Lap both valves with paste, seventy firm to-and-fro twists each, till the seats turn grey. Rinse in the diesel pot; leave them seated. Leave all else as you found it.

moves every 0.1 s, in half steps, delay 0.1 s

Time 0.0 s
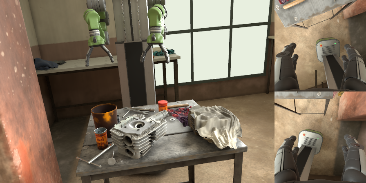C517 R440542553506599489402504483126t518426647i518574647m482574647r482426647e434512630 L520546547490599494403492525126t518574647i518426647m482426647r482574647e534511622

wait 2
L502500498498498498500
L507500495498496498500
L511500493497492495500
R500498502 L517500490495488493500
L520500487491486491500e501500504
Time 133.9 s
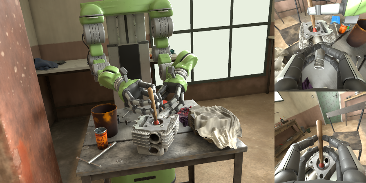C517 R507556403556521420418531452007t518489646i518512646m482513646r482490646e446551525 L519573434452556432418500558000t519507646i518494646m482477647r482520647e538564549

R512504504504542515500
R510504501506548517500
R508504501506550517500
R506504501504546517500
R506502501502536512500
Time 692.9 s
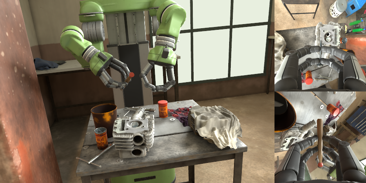C517 R483547441571570489558451565007t519488646i518511646m482511646r482488645e438534522 L510551417471593480404472507000t518509630i518493630m482493630r482508630e532517504

R572516536531534480500 L480466497489506519500
R556508518524526485500 L494490499497502506500
R531500496516516490500
R510494483
R500492486
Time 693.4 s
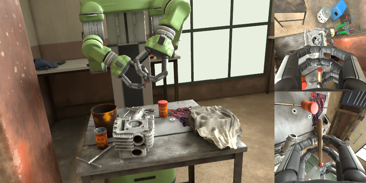C517 R503551450578560483562426526007t519488646i518511646m482511646r482488645e441541531 L503541416454584473411457518000t518509630i518493630m482493630r482508630e533516504

hold
hold
hold
hold
hold
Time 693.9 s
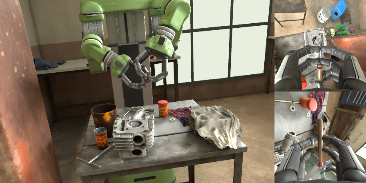C517 R503550448579560483562426525007t519488646i518511646m482511646r482488645e441541529 L503541416454585473411457517000t518509630i518493630m482493630r482508630e533517504

R498500500 Lm500502499r500495497
L498500502
R500500502
R500500502 L500498502
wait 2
Lt500497498i500506497m500506498r500492495
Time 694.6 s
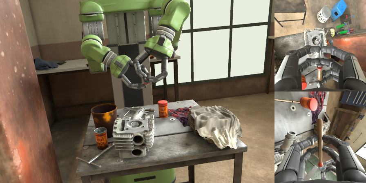C517 R503551447579560483562426526007t519488646i518511646m482511646r482488645e441541529 L503541415454585473411457517000t518508630i518493630m482493630r482508630e533517504

Lt500495497i500508495m500508496r500490493
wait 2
R505492495498504498500
R510486487496508497500
R508486485
R504490488
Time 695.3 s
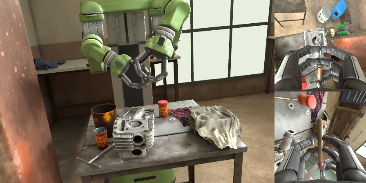C517 R504549446579559480562425525007t519488646i518511646m482511646r482488645e442541529 L503541415454585473411457517000t518508629i518493630m482493630r482508630e533517504

R499494490
R497496490
R499494494
hold
hold
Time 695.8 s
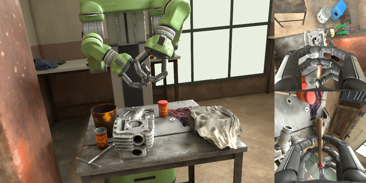C517 R504548443579559480562425525007t519488646i518511646m482511646r482488645e442540526 L503541415454584473411457517000t518508629i518493630m482493630r482508630e533516504

R500496500
R499498504 Lt500496498i500506497m500506497r500492495
Re501508496 Lt500499499i500502499m500502499r500497498e500500500
Lt500501500i500499500m500499500r500501500
Lt500502500
Lt500502500i500498500m500498500r500502500
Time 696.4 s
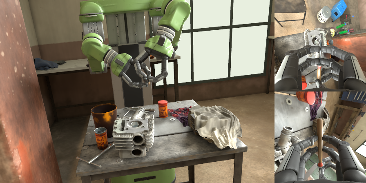C517 R504549443578559480562425525007t519488646i518511646m482511646r482488645e442541526 L503541415454585473411457517000t518509630i518493630m482493630r482508630e533516504

Lt500503500i500497500m500497500r500503500
Lt500506500i500492500m500493500r500507500
Li500492500m500492500
Lt500504501
Lt500502501r500503501
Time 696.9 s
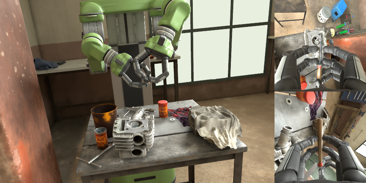C517 R504548443579559480562425524007t519488646i518511646m482511646r482488645e442541526 L503541415454585473411457517012t518515630i518487630m482487630r482514630e533516504

hold
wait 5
Lt500502502i500497503m500498503r500502502
Lt500514511i500486512m500486512r500514511
Lt500530517i500465518m500465518r500535518
Rt499525485i501464477r501535478 Lt500548514i500455514m500456514r500545514
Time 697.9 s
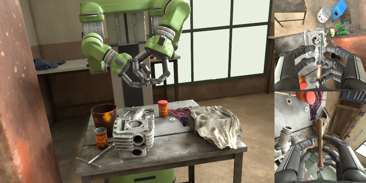C517 R504548443579559480562425524007t519488646i518511646m482511646r482488645e442541526 L503541415454585473411457517032t518524637i518476638m482476638r482524637e533516504

Lt500539507i500460506m500460506r500540506
Lt500526500i500473499m500473499r500527499
Lt500512498i500486498m500486498r500514498
hold
hold
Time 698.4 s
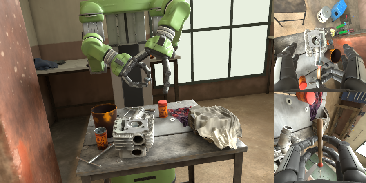C517 R504548443579559480562425524007t518488646i518511646m482511646r482488645e442541526 L503541415454585473411457517126t518572648i518427647m482428647r482573647e533516504

L505488507t500491499i500505499m500505499r500495499
L513476510t500488500i500511500m500511500r500489500
L522468513498502500500t500489499i500511499m500511499r500489499
L530466516494506497500t500492500i500511500m500511500r500489500
L540466520485516494500t500494500i500511500m500511500r500489500
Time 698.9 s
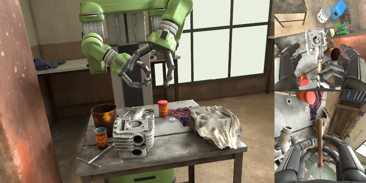C517 R504548443579558480562425524007t518488646i518511646m482511646r482488645e442541526 L506537417454584473411457518110t518562647i518436647m482437647r482564647e535514505

L545470522475528489500t500495500i500512500m500512500r500488500
L544476520468536483500t500495500i500511500m500511500r500489500
L534480517466538483500t500494500i500511500m500511500r500489500
L528484516466538483500t500493500i500512500m500512500r500488500
L524486513466540483500t500492500i500512500m500512500r500488500
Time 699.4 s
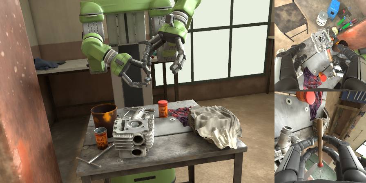C517 R504548443579559480562425524007t518488646i518511646m482511646r482488645e442541526 L517529422455582464418478553083t518552647i518454647m482454647r482546647e539517510

R500500498496494501500 L523488511466540483500t500492500i500512500m500512500r500488500
R503500494492488503500 L521490511466540483500t500491500i500512500m500512500r500488500
R503500492487486504500 L521492511466538483500t500491500i500512500m500512500r500488500
R503502490485482506500 L519490511464538485500t500490500i500512500m500512500r500488500
R504504488481476507500 L517490510464538485500t500488500i500512500m500512500r500488500
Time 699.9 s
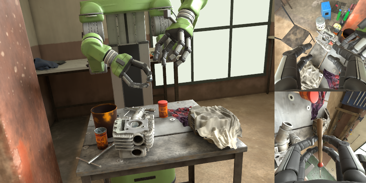C517 R505549442579559483561429535007t518488646i518511646m482511646r482488645e443541524 L523526424453575455443513581052t518539647i518471647m482471647r482529647e543525513

R504506484477472509500 L517490508466540483500t500488500i500506500m500506500r500494500
R503508478474468511500 L517492508466540483500t500487500i500506500m500505500r500494500
R503508476472464512500 L515492508466538483500t500493499i500502499m500502499r500498499
R499506476470462512500 L515492508466538483500i500509498m500509498r500491498
R498504473468460512500 L515492508464540483500t500497500i500501500m500501500r500499500
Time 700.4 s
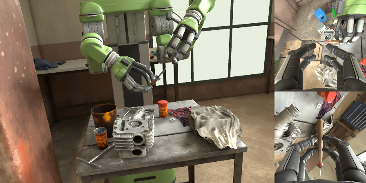C517 R506551436577564492551446567007t518488646i518511646m482511646r482488645e444538514 L528524426446567449479547586026t518523647i518481646m482481647r482519647e547531515

R496500471468460512500 L513492508464540485500t500498500i500502500m500502500r500498500
R494498471466460513500 L513494506466538485500t500493498i500506498m500506498r500493498
R492496471466460513500 L513494506466538483500t500497500i500498500m500498500r500502500
R490494470468458514500 L513492508464540483500t500497499i500503499m500503499r500497499
R488490470468458514500 L513492508464540483500t500500501i500495501m500495501r500505501
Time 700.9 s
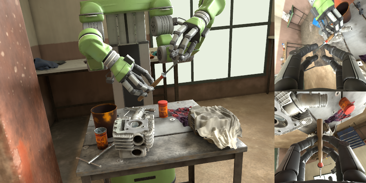C517 R505552428570571501523476594007t518488646i518511646m482511646r482488645e447532501 L531522427437559450517574565016t518518646i518486645m482486645r482514645e552534515

R486488472468460512500 L511492506466538483500i500497501m500497501
R485484474468462512500 L511492506464538483500r500504501
R483482474470464512500 L511494506464538483500
R485482476472466512500 L509494505466540483500
R485484480474470511500 L507496505466540483500
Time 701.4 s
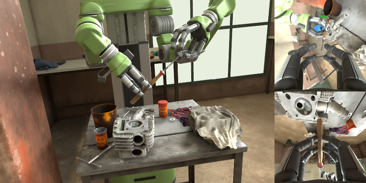C517 R501549420561579504490502600007t518488646i518511646m482511646r482488645e449524490 L534521428430554454545584530019t518518646i518482646m482483646r482518646e557535513

R488488484479476507500 L502498502466536485500
R489490488483482506500 L494502499470532486500
R491490493487484504500 L486506496483518492500
R493492495489486505500 L484508496494506497500
R494494497 L490506499
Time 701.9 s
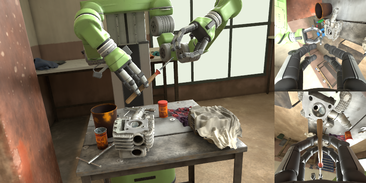C517 R498546415555584502466519592007t518488646i518511646m482511646r482488645e450520486 L534521428424553462559580492019t518518646i518482646m482482646r482518646e559533510

hold
L498498502
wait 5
R497498504
hold
hold
hold
L486506500
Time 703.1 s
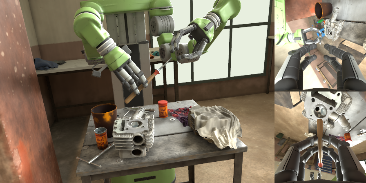C517 R497546415554584502465521591007t518488646i518511646m482511646r482488645e450519486 L533522428424553462559580492019t518518646i518482646m482482646r482518646e558534510

L474514496498498502500t500498500i500502500m500502500r500498500
L473514494t500498499i500503499m500504499r500496499
L480510495t500494498i500509497m500509497r500491497
L490504499t501500500i500501500m500501500r500499500
Lt500497500i500505499m500504499r500496499
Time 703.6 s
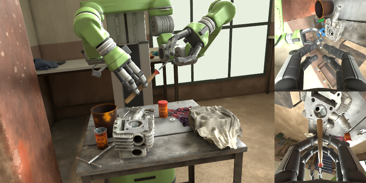C517 R497546415554584502465521591007t518488646i518511646m482511646r482488645e450519486 L528525426424552461559580492011t518514645i518487645m482488645r482513645e555537510

L500498502t500501502i500497502m500497502r500503502
Lt500498500i500502500m500503500r500497500
Lt500501500i500497501m500497501r500502501
Lt500501500
L500498500r500503501
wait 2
